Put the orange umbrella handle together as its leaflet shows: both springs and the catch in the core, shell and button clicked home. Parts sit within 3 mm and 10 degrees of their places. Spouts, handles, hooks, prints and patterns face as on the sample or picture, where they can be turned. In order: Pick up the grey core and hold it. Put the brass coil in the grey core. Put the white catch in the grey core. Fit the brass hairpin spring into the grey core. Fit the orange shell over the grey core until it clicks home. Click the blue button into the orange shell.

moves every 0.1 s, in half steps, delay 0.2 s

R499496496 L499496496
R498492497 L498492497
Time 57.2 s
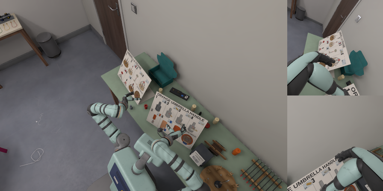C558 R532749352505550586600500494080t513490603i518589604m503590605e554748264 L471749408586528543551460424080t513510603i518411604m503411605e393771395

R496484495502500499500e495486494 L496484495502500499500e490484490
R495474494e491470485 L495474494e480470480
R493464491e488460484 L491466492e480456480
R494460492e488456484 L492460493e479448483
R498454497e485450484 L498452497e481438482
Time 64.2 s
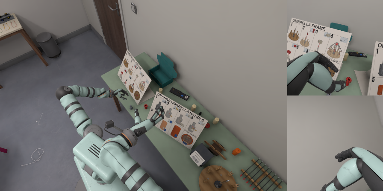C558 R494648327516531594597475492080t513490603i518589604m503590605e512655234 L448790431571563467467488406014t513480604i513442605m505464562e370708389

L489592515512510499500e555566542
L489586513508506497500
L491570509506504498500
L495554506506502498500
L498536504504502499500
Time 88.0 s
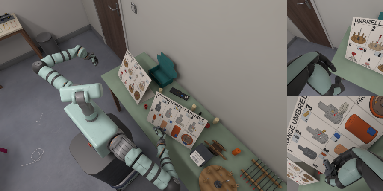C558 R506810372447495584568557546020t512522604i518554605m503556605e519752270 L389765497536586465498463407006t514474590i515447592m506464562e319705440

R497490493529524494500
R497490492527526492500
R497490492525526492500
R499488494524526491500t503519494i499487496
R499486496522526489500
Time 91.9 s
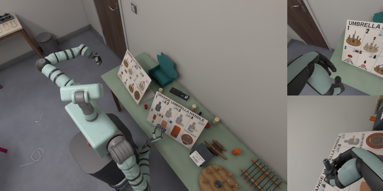C558 R508796368508445583600503492020t513522604i518554605m503556605e480791270 L397766498535586463493463407006t514474590i515447592m506464562e324705445

R499498514500494500500 B500500488
R497498514500494500500t501519494 B500500488
R495498514500494500500 B501500487
R495498514 B501500486
R497498516500496500500 B500501486
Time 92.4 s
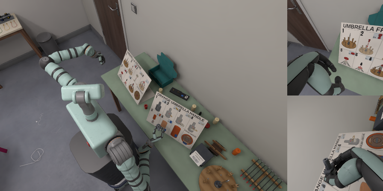C558 R509796368508445583600503493020t514522604i518554605m503555605e479792270 L403766499533586462489463408006t514474590i515447592m506464562e328705449

R497498518500494500500 B500501486
R496496518500492500500 B501500485
R496496516500492500500 B501500484
R498498516500494500500 B501500483
R496498520500494500500 B500500483
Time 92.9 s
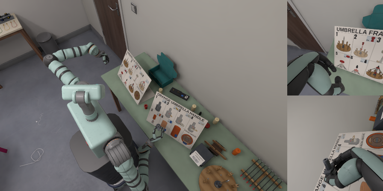C558 R508796368508445583600503493020t514522604i518554605m503555605e477793269 L412766500531586460484463408006t514474590i515447592m506464562e334705454

R497498520500492500500 B500500483
R495498520500492500500 B501501482
R495498520500492500500t500519494 B501501482
R496498522500492500500 B501500481
R494496523500492500500 B501500480
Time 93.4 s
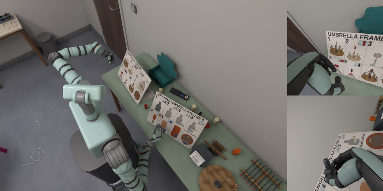C558 R509796368508445583600503493020t514522604i518554605m503555605e474794269 L422765499528586458478463410006t514474590i515447592m506464562e341705459

R496498521500492500500 B501500480
R495498523500492500500 B500500480
R493496523500492500500 B500500480
R493496523500492500500 B501501479
R494498525500492500500 B501501478
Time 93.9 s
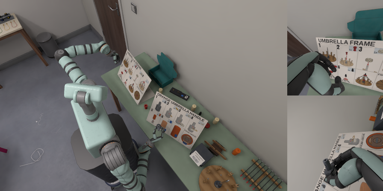C558 R509796368508445583600503493020t512522604i518554605m503555605e471795269 L434766499525586456471463412006t514474590i515447592m506464562e350705464

R494498525498492500500 B501500478
R495498526498490500500 B501500478
R495498524500490500500 B501500478
R493498524500492500500 B501500478
R492496527500492500500 B501501477
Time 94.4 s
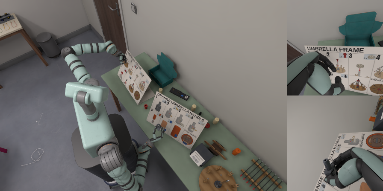C558 R509796368508445583600503492020t512522604i518554605m503555605e468796269 L446766497521586454464463414006t514474590i515447592m506464562e360705470

R493496527500490500500 B501501476
R493498527500490500500 B500500476
R494498527500490500500 B500500477
R492496526500490500500 B501501476
R492496526500490500500 B501501476
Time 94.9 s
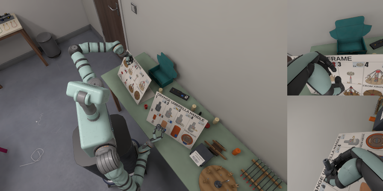C558 R509796368508445583600503492020t512522604i518554605m503555605e464797269 L459766494517586452456463418006t514474590i515447592m506464562e371705474

R494498528500490500500 B501500476
R494498528500490500500 B501500476
R494498526500490500500 B501500475
R492496527500490500500 B501501475
R491496528500490500500 B501501475
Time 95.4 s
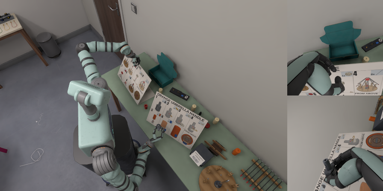C558 R509796368508445583600503492020t512522604i518554605m503555605e461797270 L473766489512586451449463422006t514474590i515447592m506464562e383705478

R493498530500490500500t502518495i499486495 B501500475
R492498529499490498500 B501500475
R492496527499490498500 B501500476
R492496530500490500500 B501500475
R491498528500490500500 B501501475
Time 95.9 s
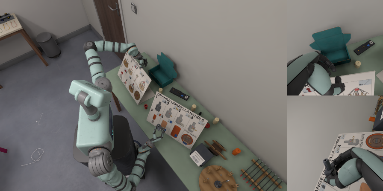C558 R509796368508445583600503492020t513522604i517554605m503555605e458797271 L486766483507586450441463428006t514474590i515447592m506464562e396705481

R492498529500490500500 B501501475
R492498529498490501500 B501500475
R493496529500490500500 B501500475
R492496527500490500500 B501501476
R491498529500490500500 B501501476
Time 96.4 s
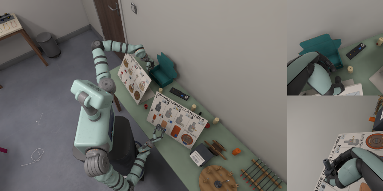C558 R509796368508445583600503492020t512521604i517554605m503555605e454797272 L499766476503586450434463434006t514474590i515447592m506464562e409705482

R492496529500490500500 B501500476
R492496529500490500500 B501500476
R492498528500490500500 B500500476
R491498526500492500500 B500500476
R491496526499492499500 B501501476
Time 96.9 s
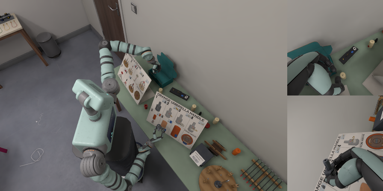C558 R509796368508445583600503492020t512521604i517554605m503555605e452797274 L511766468498586450429463440006t514474590i515447592m506464562e422705482

R492496527499490499500 B501501477
R494498528500490500500 B501500477
R493498527500492500500 B501500477
R492496526500492500500 B501501477
R492496526500490500500 B501501478
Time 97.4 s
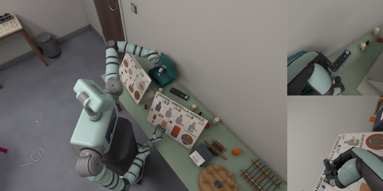C558 R509796367508445583600503492020t512521604i517554605m503555605e449796275 L521766459493586450423463447006t514474590i515447592m506464562e434705481

R493498526500490500500 B501500478
R493498526500492500500 B501500479
R493496523500492500500 B501500479
R492496522500492500500 B501500479
R491498524500492500500 B500500480
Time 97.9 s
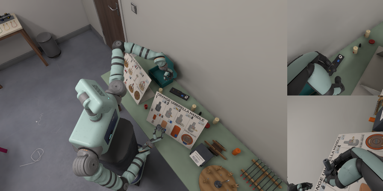C558 R509796367509445583600503492020t512521604i517554605m503555605e446796277 L530766449489586451419463454006t514474590i515447592m506464562e445705480

R492498524500492500500 B500501480
R492496524498492499500 B501501480
R495496524498492499500 B501500481
R495498521500492500500 B501500482
R492496519500492500500 B501500482
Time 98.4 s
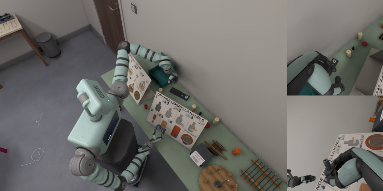C558 R509796367509445583600503491020t512521604i517554605m503555605e444795279 L538765440485586452416463461006t514474590i515447592m506464562e455705477

R491496521500494500500 B500500482
R493496522500494500500 B500500483
R493496519500494500500 B501501484
R493498519500494500500 B501501484
R496498519500494500500 B500500484
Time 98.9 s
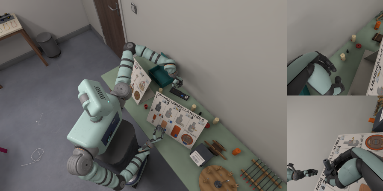C558 R509796367509445583600503491020t512521604i517554605m503555605e442794281 L544765431482586453413463467006t514474590i515447592m506464562e464705474

R496496516500494500500 B500500485
R493496517500494500500 B501500486
R493498517500494500500 B501500487
R494498515500494500500 B500500487
R495496515 B500501487
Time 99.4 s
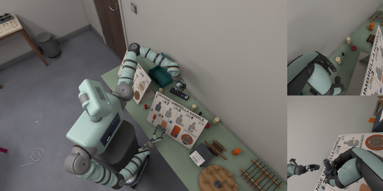C558 R509796367509445583600503491020t512521604i517554605m503555605e440793282 L549765424479586454411463472006t514474590i515447592m506464562e472705471

R495496515498496499500 B501501488
R496498513498494499500 B501500489
R495498511500496500500 B500500490
R494496508500496500500 B500500490
R493496510500496500500 B500500491
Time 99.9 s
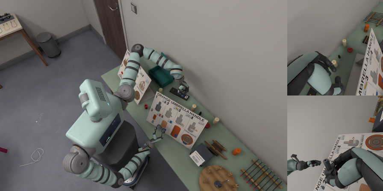C558 R509796367509445583600503491020t512521604i517554605m503555605e439792283 L552766418477586455410463476006t514474590i515447592m506464562e478705468

R495496511500496500500 B500500491
R495496511 B501500492
R496498509500498500500 B501500493
R498498506500498500500 B500500494
R498496506500498500500 B500500494
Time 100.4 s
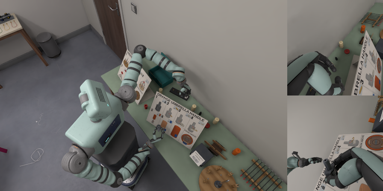C558 R509796367509445583600503491020t512521604i517554605m503555605e438792284 L554765413475586456409463479006t514474590i515447592m506464562e482705466

R495496507500498500500 B500500495
R496498505500498500500 B500500496
R497496503 B500500496
R497496503500498500500 B500500497
B500500498
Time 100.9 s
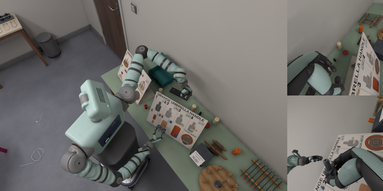C558 R509796367509445583600503491020t512521604i517554605m503555605e437791285 L556765410474586457409463481006t514474590i515447592m506464562e484705465

R497496501 B500500498
R497496503
hold
hold
hold
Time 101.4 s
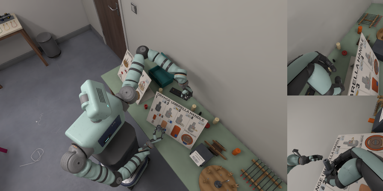C558 R509796367509445583600503491020t512521604i517554605m503555605e437791285 L556766408474586457409463482006t514474590i515447592m506464562e485705464

L496506509503498499500
L494518521504494500500
L491534540508488501500
L489548556513484501500
L488556566515482499500
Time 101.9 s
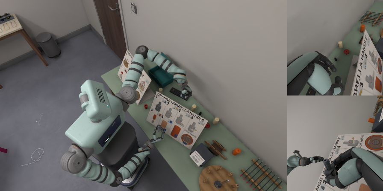C558 R509796367509445583600503491020t512521604i517554605m503555605e437791285 L556769412475587458409464478006t514474590i515447592m506464562e484705464

L489562569517480500500
L488564570518478498500e503502499
L488564570520478499500e506504500
L489562569519478501500
L491562569521476502500
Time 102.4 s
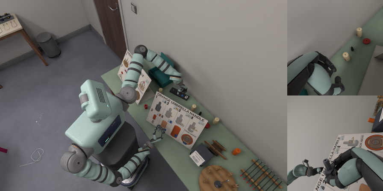C558 R509796367509445583600503491020t512521604i517554605m503555605e437791285 L554787431483593467416469456006t514474590i515447592m506464563e482704465

L491562569523476500500
L491562569523476500500
L493562570523476502500
L494562571523474502500
L495562569525474503500
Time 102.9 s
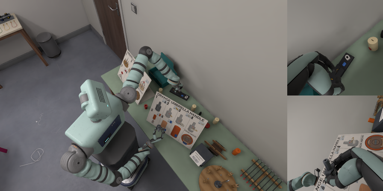C558 R509796367509445583600503491020t512521604i517554605m503555605e437791285 L552806451486598483429478433006t514474590i515447592m506464563e490705462

L493562568525476503500
L493560564524478505500
L495554558522480504500e553550473
L497544548518484503500
L496534539516488504500
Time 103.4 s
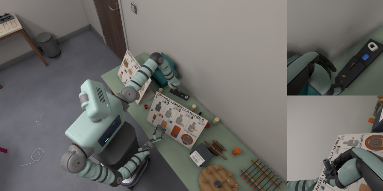C558 R509796367510445583600504491020t512521604i517554605m503555605e437791285 L551824471484599500446492416006t514474590i515447592m506464563e506713455

L496522526512492502500
L496512516506494500500
L498504506
hold
L498496499
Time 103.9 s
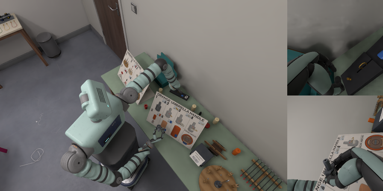C558 R509796367509445583600503491020t512521604i517554605m503555605e437791285 L550832479481598509455499411006t514474590i515447592m506464563e513722451

hold
L496498499
L494510498
L494522500
L493528502
L492532499
L492526499
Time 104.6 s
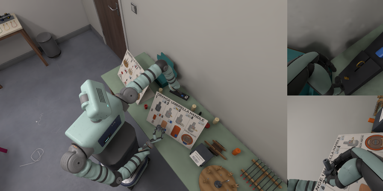C558 R509796367509445583600503491020t512521604i517554605m503555605e437791285 L550835479482598509455500411006t514474590i515447592m506464563e515725450

L493516502
L496510500
L496506499
L496502499
hold
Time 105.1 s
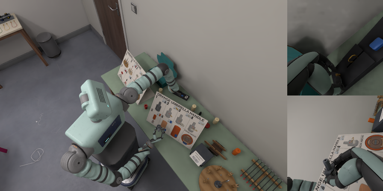C558 R509796367509445583600503491020t512521604i517554605m503555605e437791285 L549842480481598509455499411006t514474590i515447592m506464563e517731448

hold
L498502499
hold
L498502499500500500500
hold
Lt501500501
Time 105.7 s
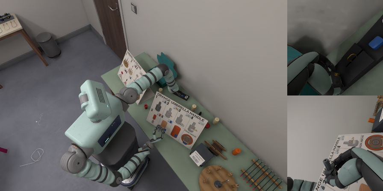C558 R509796367509445583600503491020t512521604i517554605m503555605e437791285 L549843480482598509455500411006t514474590i515447591m506464563e517732448

Lt501499500i500501501
Lt501497499i501503500m500500498
L498498499t501496499i501504499m500500497
L496494499i500503499
Li500501500m500500497
Lt500499500m500500497
hold
Lt499498501i500503501m500500504
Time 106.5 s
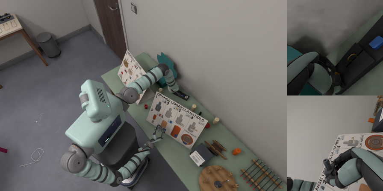C558 R509796367509445583600503491020t512521604i517554605m503555605e437791285 L549843480482598509455500411001t515471589i516451590m506463559e517731448

Lt500497501
Lt500497501i500503501
Lt500501501i500504501
Lt500499499i500501499
Lm500500498
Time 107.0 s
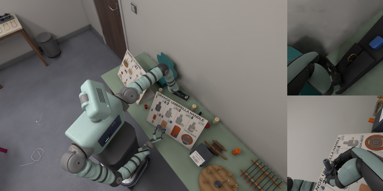C558 R509796367509445583600503491020t512521604i517554605m503555605e437791285 L549842480482598509455500411000t515469590i516453591m506464562e517731448

Lt500496499i500502499m500500497
Lt500497499
L498496499m500500497
hold
hold
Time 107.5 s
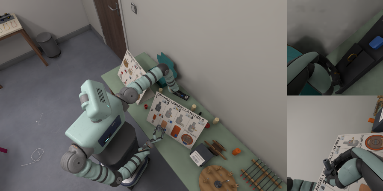C558 R509796367509445583600503491020t512521604i517554605m503555605e437791285 L549842480482598509455500411000t515468590i516454591m506463560e517731448

L498488499
R496496499499502497500 L496476499
R496496499499504497500 L496458499500498500500
L496442494500496500500
L488430476495488502500
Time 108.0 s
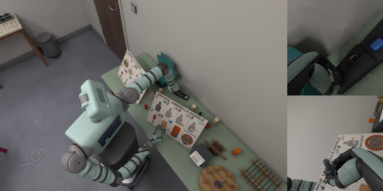C558 R509796367510446583599503490020t512521604i517554605m503555605e437791285 L549840479482598509455500411000t515468590i516454592m506463558e516729449

L480424456490480505500
L478422445489474506500
L477420442487470506500
L478418440488470504500
L480416441490470505500
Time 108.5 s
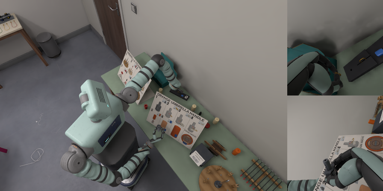C558 R509796367510446583599502489020t512521604i517554605m503555605e436792285 L546822471479598501468494406000t515468590i516454592m506463558e508714454

L480416441492468505500
L480416441492468503500
L482416440493468502500
L480418439494468504500
L479420436494468504500
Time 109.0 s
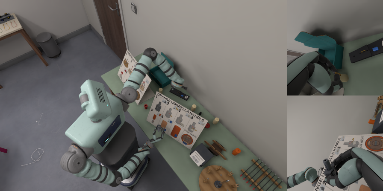C558 R509796367510446583599502489020t512521604i517554605m503555605e436792285 L541799455478597486496485401000t515468590i516454592m506463558e496705459

L478424434493466502500e487500506
L476428429493466502500
L473432425492466503500
L471442420493466506500
L468452415491466507500
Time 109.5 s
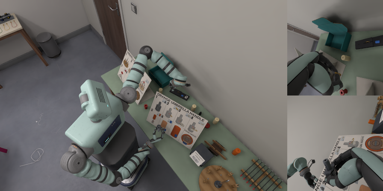C558 R509796367510446583599502489020t512521604i517554605m503555605e436792286 L535779436484595474526479406000t515468590i516454592m506463558e490703461

L466466410491466507500
L463478407488468508500
L460494408488470508500
L458510407488472510500
L458522409488474510500
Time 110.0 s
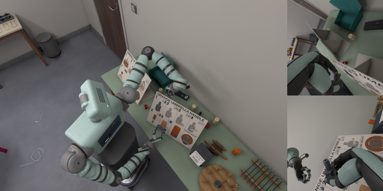C558 R509796367510446583599502489020t512521604i517554605m503555605e436792286 L527768413489592462555474420000t515468590i516454592m506463558e494703460

L456530413488476510500
L457540415485480511500
L458546420485482511500
L461546427488484510500
L466544433488486508500
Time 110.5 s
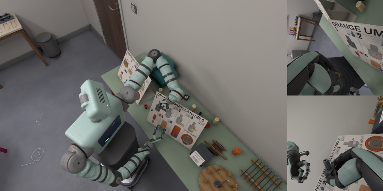C558 R509796367510446583599502489020t512521604i517554605m503555605e436792286 L516775388490586450573473438000t515468590i516454592m506463558e505706454

L473542447492490505500e539512466
L483538461495494502500e534512468
L490528475
R496496500 L495518485
L496508494
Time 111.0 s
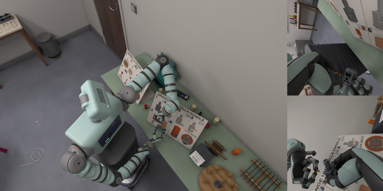C558 R509796367510446583599502489020t512521604i517554605m503555605e436792285 L509787372490581443581473448000t515468590i516454592m506463558e516710445

Rt502519494i500487496
hold
hold
L499498497501500503500
L499498497500502504500
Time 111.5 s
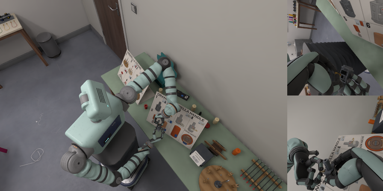C558 R509796367510446583599502489020t512522604i517554605m503555605e436792285 L508790370490581442581473449000t515468590i516454592m506463558e518711443

L497498497500504504500
L497498497500504504500
L497498497502504505500
L496498499502502505500
L496498499500502504500
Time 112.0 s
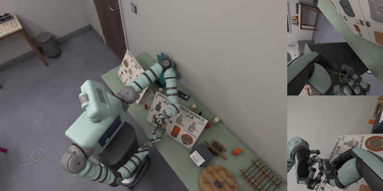C558 R509796367510446583599502489020t513522604i518554605m503555605e436792285 L508790369486581443581476447000t515468590i516454592m506463558e520712441

L497498497500504504500
L497498497502504505500
L497498497502504505500
L496500499500504504500
L497500497500504504500
